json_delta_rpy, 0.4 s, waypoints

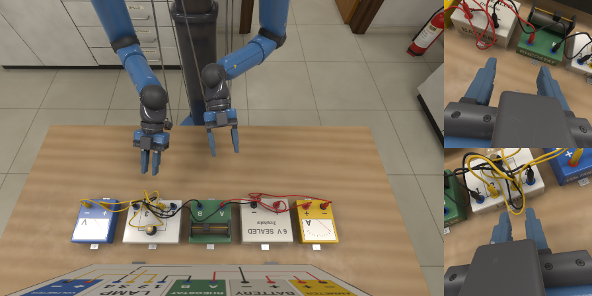R 468 -115 912, 72 -12 -69, -17 -99 0, 23. L 419 118 955, 80 16 -58, 19 -98 0, 60. Base. Camera 754 112 1577, -48 0 -88, -1 100 0

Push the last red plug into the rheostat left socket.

{"right": {"position": {"x": -21.8, "y": -10.3, "z": 23.6}, "grip": 0.64}, "left": {"position": {"x": 0.5, "y": -0.2, "z": -0.5}, "rotation": {"roll": 0.0, "pitch": -0.1, "yaw": 0.1}}, "base": {"forward": 0.1, "left": 0.0, "turn_left": 0.0}}
